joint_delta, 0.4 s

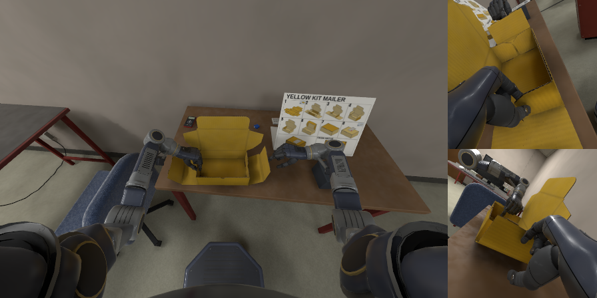R joints 49 42 -43 49 100 -101 -95, 483 -233 86, 0 61 -80, 13 79 60, 34, tips 15 13 124, 15 80 125, 6 44 75, -10 41 66, -22 39 59. L joints 29 35 -34 65 69 -94 -73, 478 122 42, -17 -22 -96, -14 97 -20, 0, tips 15 -42 124, 17 -52 125, 6 -45 63, -10 -43 55, -22 -42 51. Torso joints 610. Base. Head 0 52. Camera 109 -1 665, 62 0 -78, 0 -100 0

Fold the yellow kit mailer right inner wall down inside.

R477465503519515524497504t500497500i500503500m500501500r500500500l500500500 L498501500493500500500500t512466480i508534479m500500500r500501501l501500500 B500500500
